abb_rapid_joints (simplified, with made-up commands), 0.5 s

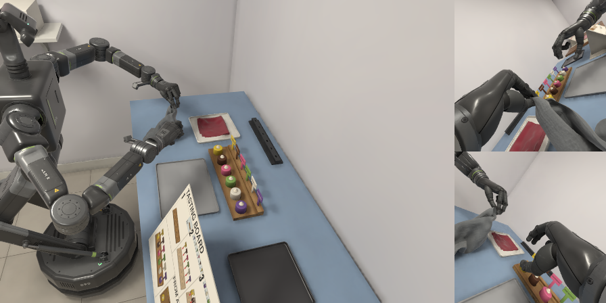R joints 51 57 -56 113 69 -16 1, 522 -115 1002, 46 50 -73, 50 54 68, 46, tips 15 17 124, 24 77 125, 6 78 125, -10 40 66, -21 39 59. L joints 84 56 -95 100 -6 10 86, 552 112 1004, 40 -54 -74, -40 62 -68, 0, tips 14 -40 125, 24 -48 125, 6 -49 125, -10 -43 56, -22 -42 51. Torso joints 288. Base. Camera 428 -1091 1770, 24 72 -66, 96 -26 7
T_ROB_R: MoveAbsJ [51.1,57.2,-55.5,112.7,68.6,-16.3,1.3], v10, fine, tool0;
T_ROB_R: g_MoveTo 45.6;
T_ROB_R: Set_thumb [14.8,16.7,124.1];
T_ROB_R: Set_index [23.6,76.8,125.0];
T_ROB_R: Set_middle [6.4,77.6,124.9];
T_ROB_R: Set_ring [-9.8,40.2,65.9];
T_ROB_R: Set_little [-21.4,38.9,59.5];
T_ROB_L: MoveAbsJ [84.2,56.5,-94.7,100.3,-6.3,10.2,85.5], v10, fine, tool0;
T_ROB_L: g_MoveTo 0.0;
T_ROB_L: Set_thumb [13.6,-39.9,125.3];
T_ROB_L: Set_index [23.8,-47.6,124.9];
T_ROB_L: Set_middle [6.3,-48.9,125.3];
T_ROB_L: Set_ring [-9.7,-42.9,55.9];
T_ROB_L: Set_little [-21.8,-42.1,50.9];
Set_torso [287.9];
Set_base [0.0,0.0,0.0];

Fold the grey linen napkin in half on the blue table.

T_ROB_R: MoveAbsJ [51.1,57.2,-55.6,112.6,68.6,-16.3,1.3], v10, fine, tool0;
T_ROB_R: Set_thumb [14.8,16.5,124.1];
T_ROB_R: Set_middle [6.4,77.7,124.8];
T_ROB_R: Set_ring [-9.9,40.3,65.4];
T_ROB_R: Set_little [-20.7,38.9,58.8];
T_ROB_L: MoveAbsJ [75.3,59.6,-79.5,112.8,0.3,-8.9,80.6], v150, fine, tool0;
T_ROB_L: Set_thumb [20.0,-78.5,105.1];
T_ROB_L: Set_index [17.3,-30.4,115.8];
T_ROB_L: Set_middle [3.7,-32.0,114.7];
T_ROB_L: Set_ring [-9.8,-43.1,55.7];
T_ROB_L: Set_little [-21.2,-41.2,51.5];
Set_base [0.2,0.2,0.0];
